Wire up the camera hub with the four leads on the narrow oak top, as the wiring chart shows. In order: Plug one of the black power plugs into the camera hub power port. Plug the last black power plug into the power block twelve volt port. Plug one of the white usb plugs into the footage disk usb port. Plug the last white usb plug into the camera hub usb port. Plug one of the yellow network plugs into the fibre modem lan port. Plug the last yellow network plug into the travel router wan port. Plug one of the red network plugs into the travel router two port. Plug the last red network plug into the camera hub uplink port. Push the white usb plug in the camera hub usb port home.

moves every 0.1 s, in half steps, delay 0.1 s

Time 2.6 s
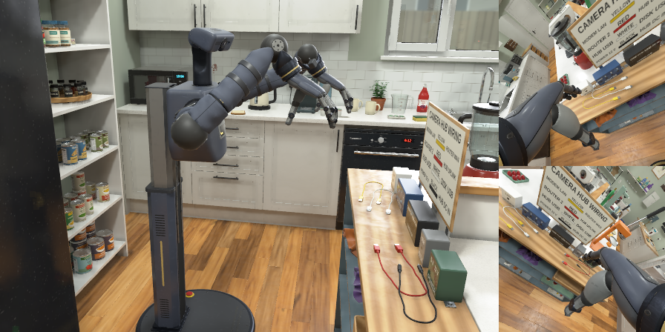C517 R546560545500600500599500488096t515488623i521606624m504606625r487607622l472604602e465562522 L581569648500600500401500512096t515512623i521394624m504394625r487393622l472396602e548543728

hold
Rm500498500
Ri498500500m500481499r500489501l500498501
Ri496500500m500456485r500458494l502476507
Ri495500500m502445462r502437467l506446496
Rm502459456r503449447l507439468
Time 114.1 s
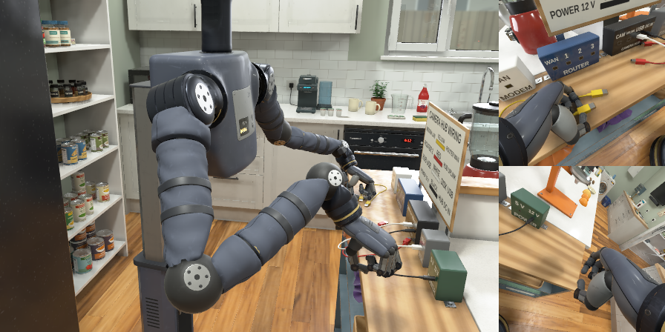C517 R566617441500600500595500468004t518533606i518561608m506543574r490540566l478539559e482596403 L610652629486589457405500532003t518466606i519441607m507456566r490459559l479459553e530586625

Lm500500497r500499498l500499498
Lm500499498
L500496500i500510494r500499499l500499499
L502478502500498500500
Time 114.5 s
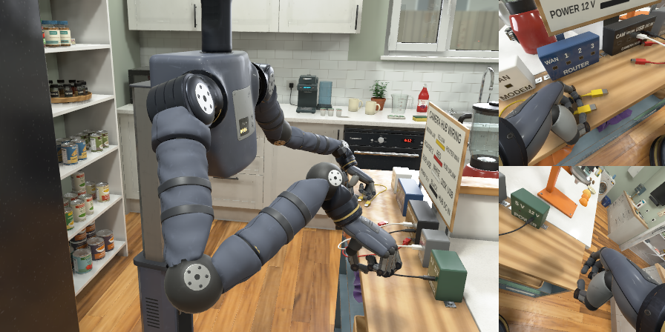C517 R566617441500600500595500468004t518533606i518561608m506543574r490540566l478539559e482596403 L610651629485589457405500532003t518466606i519441608m507455563r490458557l478458551e530586625

L505460508500496500500
L507458514500484500500r499499499
L509464517500472500500e461486521
L509470519500464500500e457488521
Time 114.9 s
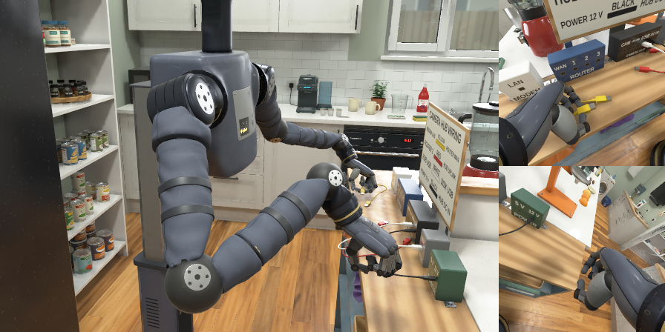C517 R566617441500600500595500468004t518533606i518561608m506543574r490540566l478539559e482596403 L612644632490589456402500521003t518466606i518440607m507455563r490457556l478458551e524583629

L511476519500464500500
L511482521500464500500
L514484523500462500500
L514488523500462498500
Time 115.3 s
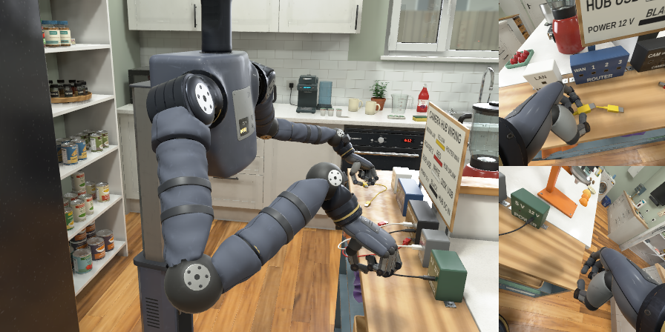C517 R566617441500600500595500468004t518533606i518561608m506543574r490540566l478539559e482596403 L615640636503589455400499493003t518466606i518440607m507455563r490457556l478458551e517581631

L512492523500464500500
L512494523500464500500
L514494523502464500500
L513496521502462500500
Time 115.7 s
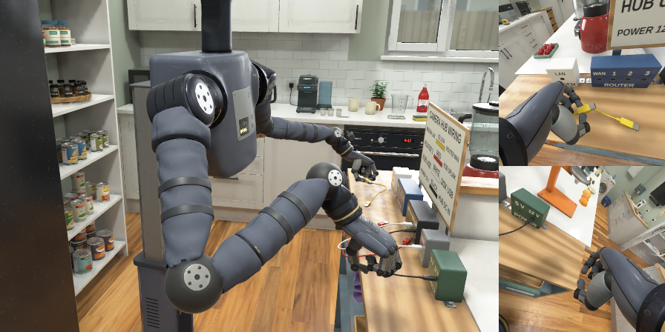C517 R566617441500600500595500468004t518533606i518561608m506543574r490540566l478539559e482596403 L618638642515589457406500467003t518466606i518440607m507455563r490457556l478458551e513580633

L513496521500462500500
L514498523500464500500e499488508
L514500523500464500500e502492504
L513500521500464500500
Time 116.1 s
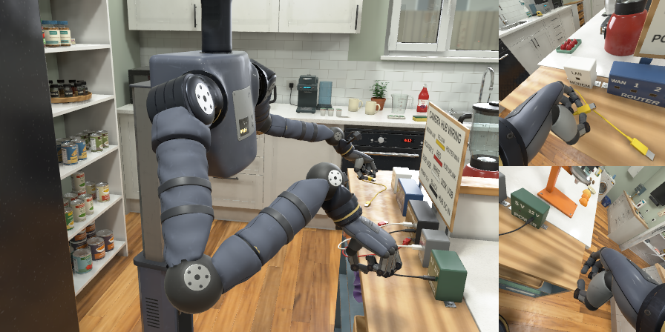C517 R566617441500600500595500468004t518533606i518561608m506543574r490540566l478539559e482596403 L622638647527589464420500440003t518466606i518440607m507455563r490457556l478458551e512578634

L515502521500462500500
L516504523500462500500
L516504523500462500500t500490494i502512493
L515504521500462500500
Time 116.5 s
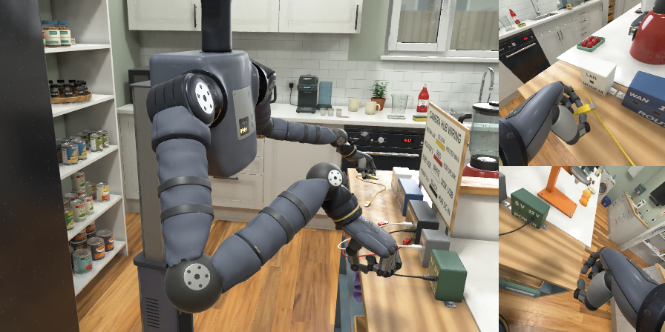C517 R566617441500600500595500468004t518533606i518561608m506543574r490540566l478539559e482596403 L625638652535589471437499422003t518466606i518440608m507455563r490457556l478458551e515583630

L513508521502462500500t501488493i503513492
L513510521502464500500t501486492i503515490
L515510519500464500500t501488493i503513492m500500499
L515512517500464500500t501489494r500499499
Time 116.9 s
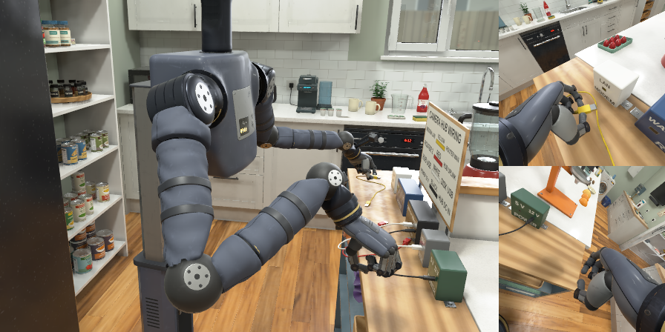C517 R566617441500600500595500468004t518533606i518561608m506543574r490540566l478539559e482596403 L629640657542589482460500408003t518466605i523441608m507455563r490457556l478458551e520590624

L513516517502466500500t501490495i498511493
L511514513502472500500t502491495i493509494
L509510507500480500500
L504506504500488500500t503491495
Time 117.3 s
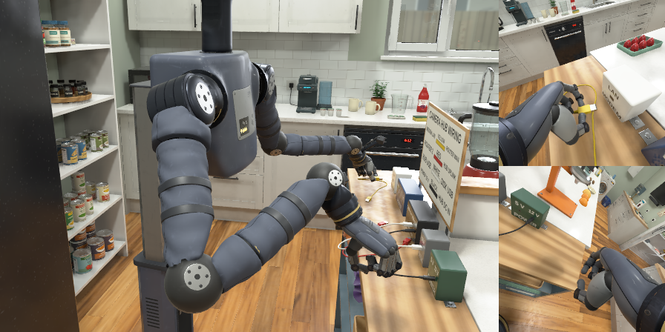C517 R566617441500600500595500468004t518533606i518561608m506543574r490540566l478539559e482596403 L631643660545589491481500402003t518466606i520441608m507455562r490457555l478458551e527594618

hold
hold
hold
hold
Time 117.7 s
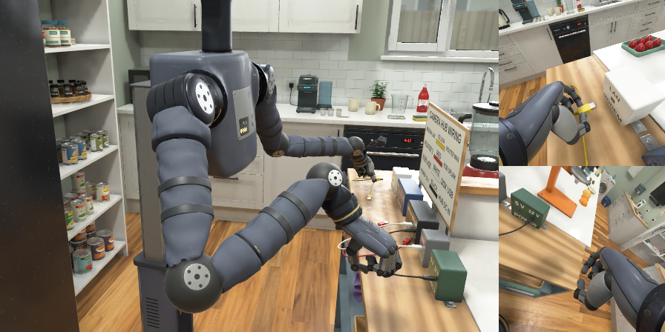C517 R566617441500600500595500468004t518533606i518561608m506543574r490540566l478539559e482596403 L631643660545589492482500402003t519466606i519441608m507455562r490457555l478458551e528594617

hold
hold
hold
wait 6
Lt501489495i501513494
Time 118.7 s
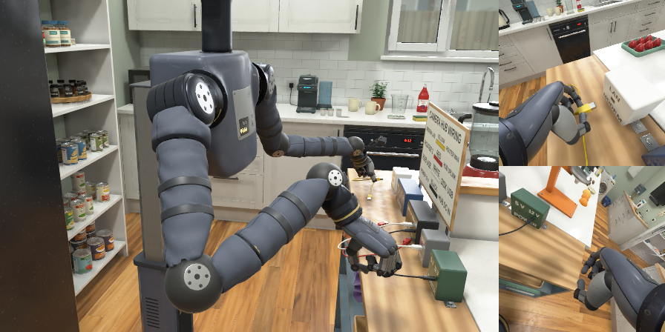C517 R566617441500600500595500468004t518533606i518561608m506543574r490540566l478539559e482596403 L631643660545589492482500402003t519466605i519441607m507455562r490457555l478458551e527594617

L506500498502500502500
L522500493506502504500
L534500492508502503500
L536500492506502502500
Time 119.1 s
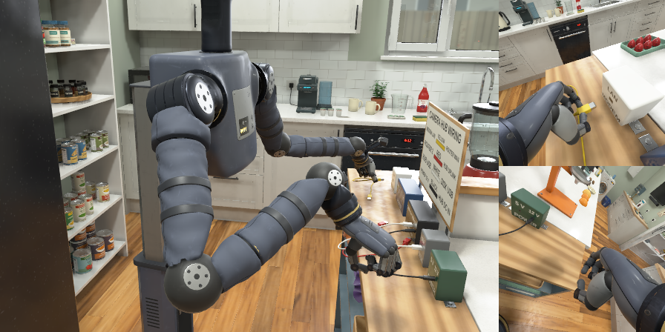C517 R566617441500600500595500468004t518533606i518561608m506543574r490540566l478539559e482596403 L634643660543590494481502402003t519466606i518441608m507455562r490457555l478458551e532594616

L530500492
L522500495502500500500
L514500497
L510500497
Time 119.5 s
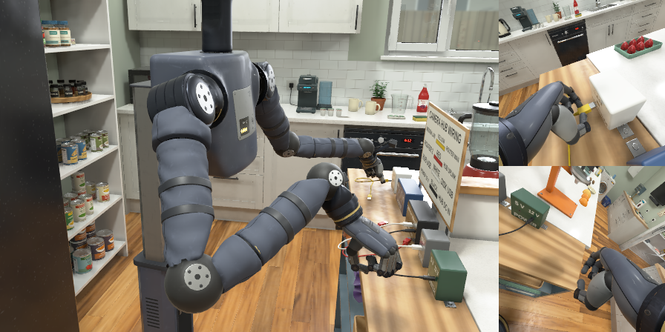C517 R566617441500600500595500468004t518533606i518561608m506543574r490540566l478539559e482596403 L640643658543590496481505402003t519467606i518441608m507455562r490457555l478458551e537593614

L508498497
L508498497
L506500500t501486493i503513492m500500501
hold
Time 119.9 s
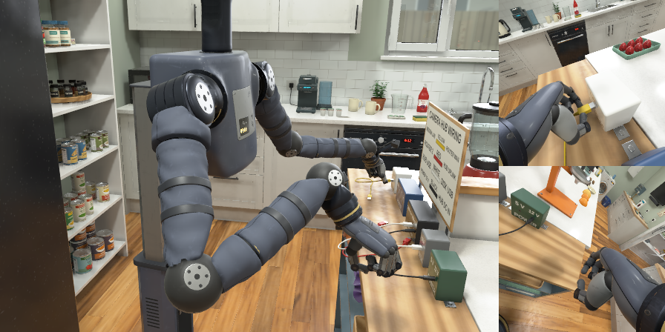C517 R566617441500600500595500468004t518533606i518561608m506543574r490540566l478539559e482596403 L642643658543590496481505402003t519467606i518441608m507455562r490457555l478458551e539593613

Lt501484491i503516490
Lt502481489i504518487
Lt502479487i504520485
Lt503477485i504522483
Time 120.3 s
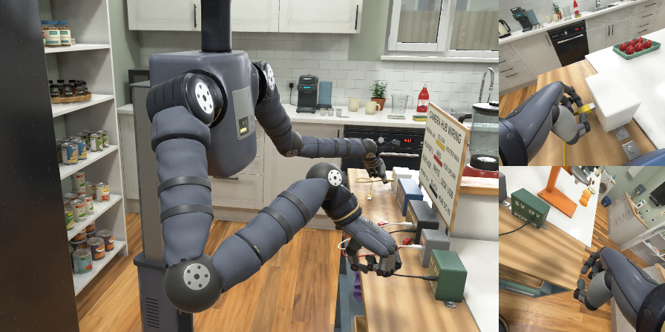C517 R566617441500600500595500468004t518533606i518561608m506543574r490540566l478539559e482596403 L642643658543590496481505402003t518466606i519441608m507455563r490457555l478458551e539593613

L504498498t503474483i505524481
L504498498
L506498498
L510496495
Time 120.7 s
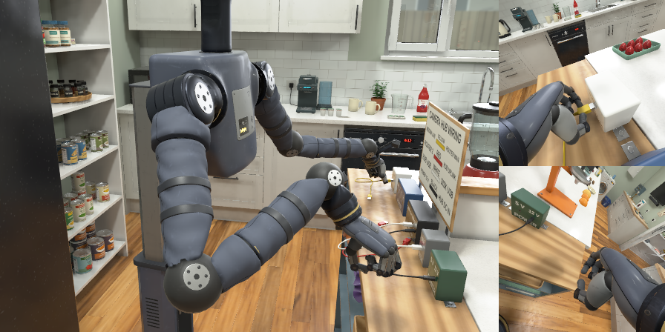C517 R566617441500600500595500468004t518533606i518561608m506543574r490540566l478539559e482596403 L642643658543590496481505402003t518466607i519441608m507455563r490457555l478458551e539593613

L514496495
L516496495
L516498493
L518496493
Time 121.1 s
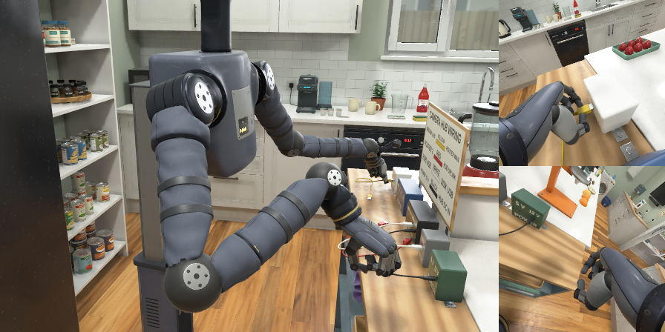C517 R565617441500600500595500468004t518533606i518561608m506543574r490540566l478539559e482596403 L643643658542591496481505402003t517466607i518441609m507455563r490457555l478458551e541592612

L519496491
L521498489
R504502496 L525498486
L525498486
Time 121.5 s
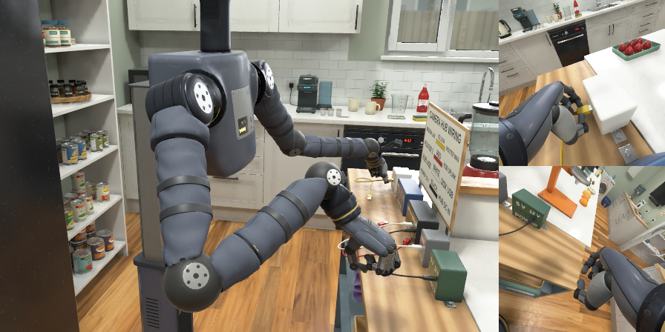C517 R565616441500600500595500468004t518533606i518561608m506543574r490540566l478539559e482596403 L644643658542591496482505402003t514466606i518440609m507455563r490457555l478458551e543592612

L525498486
hold
hold
hold
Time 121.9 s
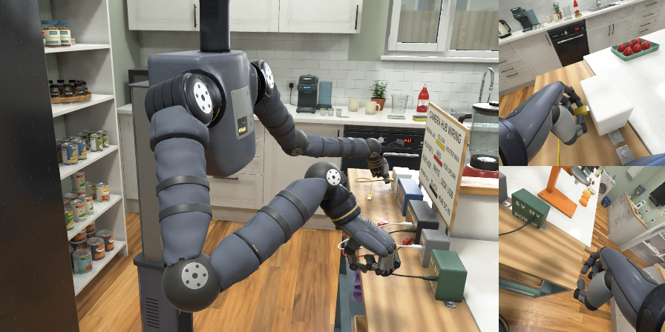C517 R565616441500600500595500468004t518533606i518561608m506543574r490540566l478539559e482596402 L645643658542591496482505402002t513465606i518440609m507455563r490457555l478458551e544592611

hold
L515496487
Le502496504
R504502500 L515496487
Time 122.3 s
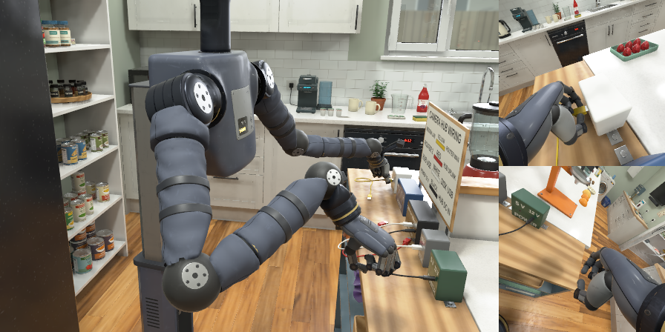C517 R565617441500600500595500468004t518533606i518561608m506543574r490540566l478539559e482596402 L645643658542591496482505402002t513465606i518440609m507455563r490457555l478458551e544591611

L519494485
R504502498
hold
L513496489
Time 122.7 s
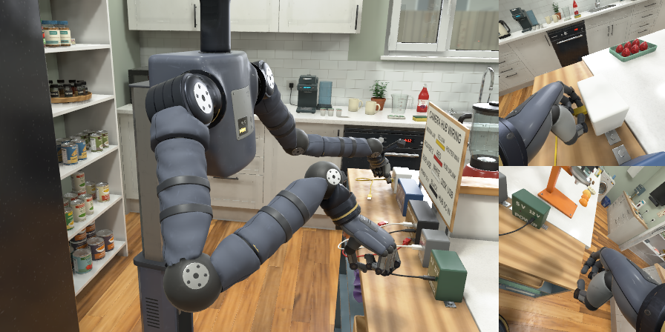C517 R565616441500600500595500468004t518533606i518561608m506543574r490540566l478539559e482596403 L646643657542591497482505402002t514465606i518440609m507455563r490457555l478458551e544591611

hold
L511496489
L503496492
L493496492
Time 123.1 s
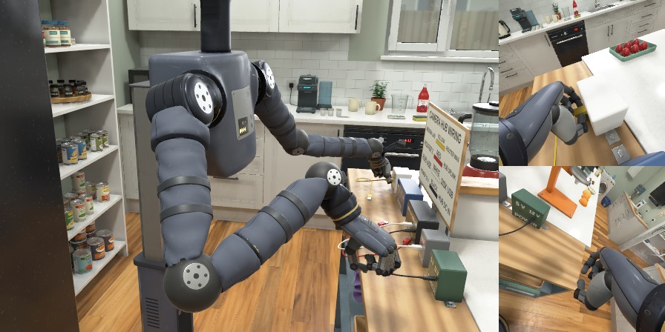C517 R566617441500600500595500468004t518533606i518561608m506543574r490540566l478539559e482596403 L646643657543590496481505402002t515465606i519440609m507455563r490457555l478458551e544591612

L491496493
hold
hold
L498498496t504481488i504521486
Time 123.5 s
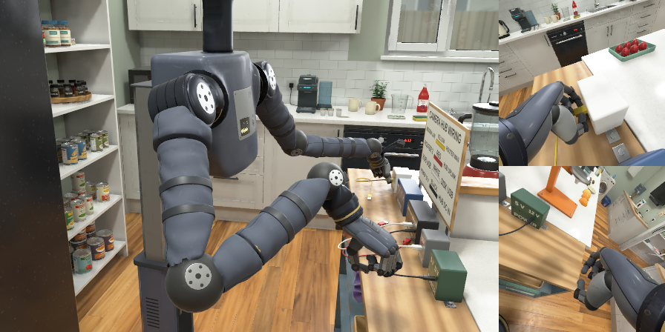C517 R566617441500600500595500468004t518533606i518561608m506543574r490540566l478539559e482596403 L646643657543590496481505402002t516465607i519440609m507455563r490457555l478458551e542592612

L500498498t501493496i501508496
Lt500501500i500499500
L500496498t500502500i500498500
L494480498t500504501i500497500
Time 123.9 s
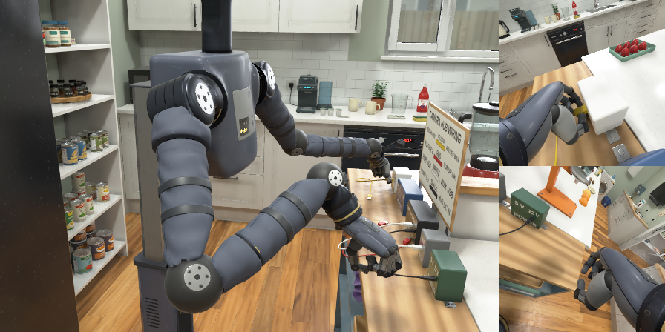C517 R566617441500600500595500468004t518533606i518561608m506543574r490540566l478539559e482596403 L646642657543590496481505402005t516466607i518438610m507455563r490457555l478458551e543592612

L488462501i500498499
L484454501t500501499
L486456501t501500499m500501505r500501502l500500502
L492474501m500500506r500502506l501502505
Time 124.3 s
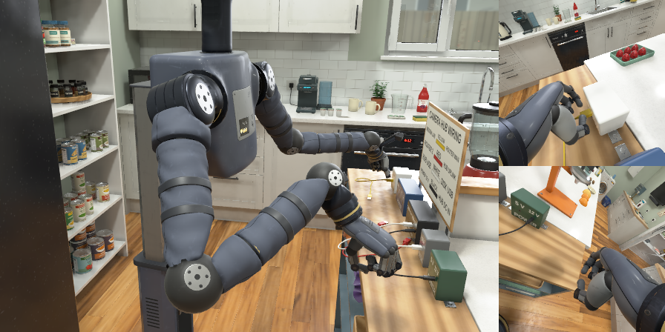C517 R566617441500600500595500468004t518533606i518561608m506543574r490540566l478539559e482596403 L643634657543590496481505402007t516469606i518436609m507456564r490457556l478458551e538591616

L498492500t501500500i499501499m500500506r500502504l501503505
Lt501500500m500500506r500502506l501502505
Li500501499r500501505l500500503
L498498500500502500500t501503500i500498500m499501504r500501505l500500503
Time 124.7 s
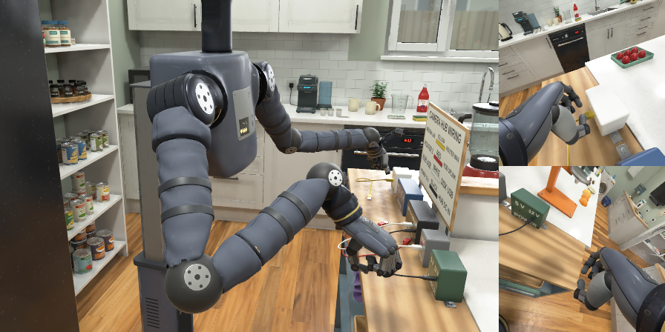C517 R566617441500600500595500468004t518533606i518561608m506543574r490540566l478539559e482596403 L643633657543590496481505402007t517469606i518437608m507456573r490460564l478460558e538591616

L494496496500508500500r500500502
L491494493500518502500t500502500r500500501
L487494491500528502500
L485494489500534502500
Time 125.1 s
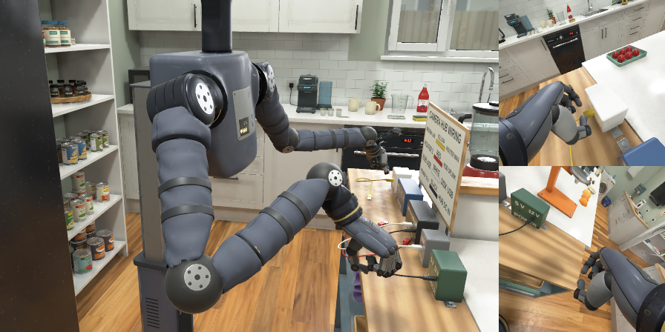C517 R566617441500600500595500468004t518533606i518561608m506543574r490540566l478539559e482596403 L641632656541591491469505405010t517471606i518435608m506457574r490460566l478461559e534590619

L483496489498536502500
L483498489498538502500
L483500487500540502500e470472534
L483502487500538502500e474468534
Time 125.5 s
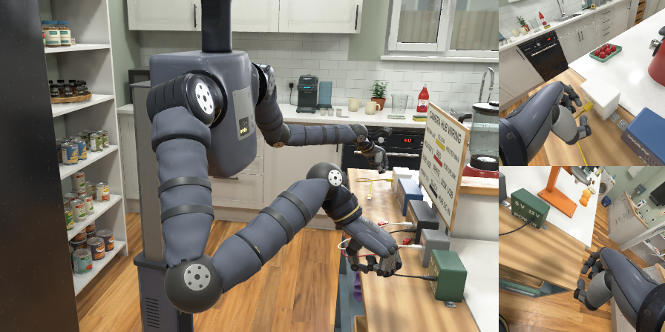C517 R566617441500600500595500468004t518533606i518561608m506543574r490540566l478539559e482596403 L637632653535592480444504417010t517471606i518435608m506457574r490460566l478461559e527586626

L485502489500538502500e480470529
L485504489500538502500
L485506489500538502500
L485506489500538502500
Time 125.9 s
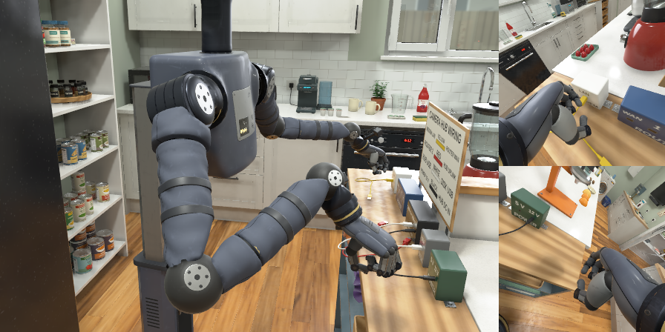C517 R566617441500600500595500468004t518533606i518561608m506543574r490540566l478539559e482597403 L634633650527592472423503436010t517471606i518435608m506457574r490460566l478461559e524580631

L485508489500540502500
L485508487500540502500
L485508487500538502500
L487510487502538502500
